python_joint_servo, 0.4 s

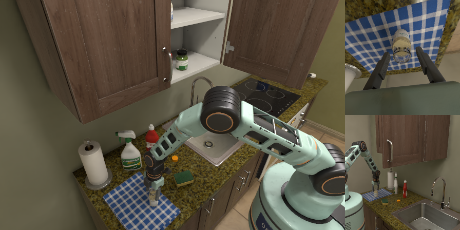R joints 37 57 -11 94 34 29 -87, 475 -400 994, 14 3 -99, -25 97 0, 58. Torso joints 371. Camera 671 122 1851, -40 -70 -59, -87 49 1
arm.servo_j([0.645, 0.997, -0.188, 1.635, 0.593, 0.512, -1.519])
arm.gripper.move(0.058)
torso.move(0.371)

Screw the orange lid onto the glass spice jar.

arm.servo_j([0.492, 0.952, -0.358, 1.599, 0.476, 0.676, -1.340])
